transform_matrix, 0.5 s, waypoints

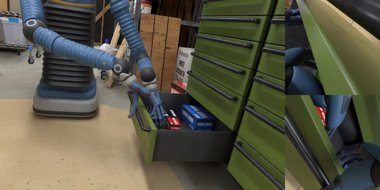R 797 394 293, 41 1 -91, 0 100 0, 74, tips 15 -6 142, 23 83 142, 6 84 142, -11 84 138. L 666 505 222, -15 27 -95, -99 -11 12, 116, tips 14 26 139, 23 -107 142, 6 -108 142, -11 -105 137. Camera 1689 177 692, -92 22 -31, 19 97 13
right matrix: -0.912 -0.004 0.411 0.797 -0.002 1.000 0.005 0.394 -0.411 0.004 -0.912 0.293; gripper: 0.074; thumb: 0.015 -0.006 0.142; index: 0.023 0.083 0.142; middle: 0.006 0.084 0.142; ring: -0.011 0.084 0.138
left matrix: 0.069 -0.987 -0.146 0.666 -0.958 -0.107 0.266 0.505 -0.279 0.122 -0.953 0.222; gripper: 0.116; thumb: 0.014 0.026 0.139; index: 0.023 -0.107 0.142; middle: 0.006 -0.108 0.142; ring: -0.011 -0.105 0.137

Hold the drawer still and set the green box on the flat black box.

right matrix: -0.912 -0.007 0.410 0.797 -0.006 1.000 0.005 0.394 -0.410 0.002 -0.912 0.292; gripper: 0.052; thumb: 0.016 0.021 0.148; index: 0.022 0.064 0.139; middle: 0.006 0.072 0.140; ring: -0.011 0.077 0.136
left matrix: 0.067 -0.988 -0.140 0.665 -0.958 -0.102 0.266 0.506 -0.277 0.117 -0.954 0.245; gripper: 0.097; thumb: 0.015 -0.007 0.147; index: 0.022 -0.082 0.142; middle: 0.006 -0.091 0.141; ring: -0.011 -0.100 0.138
